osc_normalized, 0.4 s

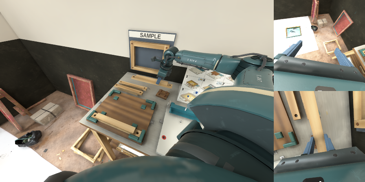R 444 -503 117, 26 -4 -96, 48 -86 16, 32. L 330 417 320, 75 11 -66, 7 -99 -9, 110. Base. Head -37 41. Camera 96 -51 504, 60 -45 -66, -60 -80 0

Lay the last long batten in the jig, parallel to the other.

[-0.124, 0.494, 0.026, 0.158, 0.094, 0.004, 1.00, 0.000, 0.000, 0.000, 0.000, 0.000, 0.000, -1.00, 0.000, 0.000, 0.000, 0.000, 0.000]
